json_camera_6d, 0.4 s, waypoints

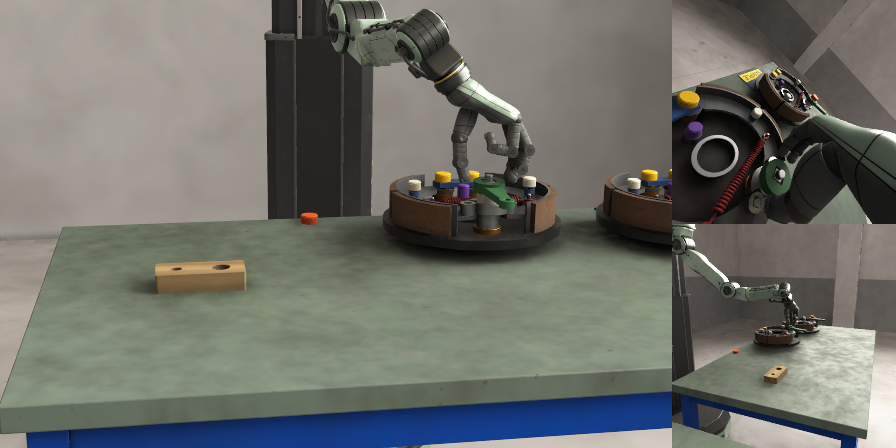R 262 -89 1820, 0 99 16, 99 -2 15, 62, tips 19 15 148, 31 97 150, 8 97 150, -13 49 78. Base. Camera 1349, 0 -97 -26
{"arm": {"position": [0.262, -0.089, 1.820], "rotation": [-0.151, -0.159, 0.976, 0.988, -0.025, 0.149], "gripper": 0.062, "thumb": [0.019, 0.015, 0.148], "index": [0.031, 0.097, 0.150], "middle": [0.008, 0.097, 0.150], "ring": [-0.013, 0.049, 0.078]}, "base": [0.000, 0.000, 0.000]}

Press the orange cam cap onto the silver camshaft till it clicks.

{"arm": {"position": [0.206, -0.118, 1.850], "rotation": [-0.086, -0.182, 0.980, 0.996, -0.012, 0.086], "gripper": 0.062, "thumb": [0.019, 0.015, 0.148], "index": [0.031, 0.096, 0.150], "middle": [0.008, 0.097, 0.150], "ring": [-0.013, 0.049, 0.080]}, "base": [0.000, 0.000, 0.000]}
